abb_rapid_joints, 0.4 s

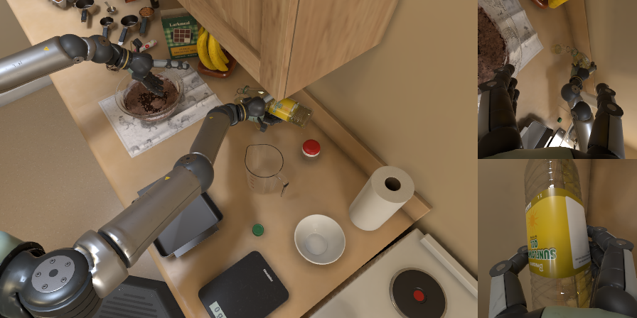R joints 73 29 -107 36 -19 -61 -49, 812 -566 112, 53 -83 -20, -18 12 -98, 63, tips 0 -40 144, 23 44 146, 0 41 146, -23 32 146. L joints 98 -5 -112 43 -27 27 -98, 761 -196 237, 30 -68 -67, 5 -69 72, 126, tips 0 76 145, 23 -74 147, 0 -74 147, -23 -74 147. Torso joints 835. Camera 40 -561 1044, 49 10 -87, 17 -98 -2
T_ROB_R: MoveAbsJ [72.9,28.6,-106.5,36.3,-18.7,-60.9,-49.3], vmax, fine, tool0;
T_ROB_R: g_MoveTo 62.9;
T_ROB_R: Set_thumb [0.0,-39.8,144.2];
T_ROB_R: Set_index [23.0,44.3,146.3];
T_ROB_R: Set_middle [0.0,40.9,146.3];
T_ROB_R: Set_ring [-23.0,31.9,145.8];
T_ROB_L: MoveAbsJ [97.9,-5.2,-112.3,42.9,-26.9,27.4,-97.6], vmax, fine, tool0;
T_ROB_L: g_MoveTo 126.1;
T_ROB_L: Set_thumb [0.0,75.7,144.9];
T_ROB_L: Set_index [23.0,-74.1,146.5];
T_ROB_L: Set_middle [0.0,-74.1,146.5];
T_ROB_L: Set_ring [-23.0,-74.1,146.5];
Set_torso [834.8];

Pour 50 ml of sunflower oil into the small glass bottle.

T_ROB_R: MoveAbsJ [71.3,29.1,-102.5,35.9,-17.5,-57.5,-46.6], vmax, fine, tool0;
T_ROB_R: g_MoveTo 48.4;
T_ROB_R: Set_thumb [0.0,-13.0,138.3];
T_ROB_R: Set_index [23.0,24.2,144.2];
T_ROB_R: Set_middle [0.0,23.8,144.3];
T_ROB_R: Set_ring [-23.0,19.0,143.7];
T_ROB_L: MoveAbsJ [97.9,-5.1,-112.3,43.1,-26.9,27.3,-97.6], vmax, fine, tool0;
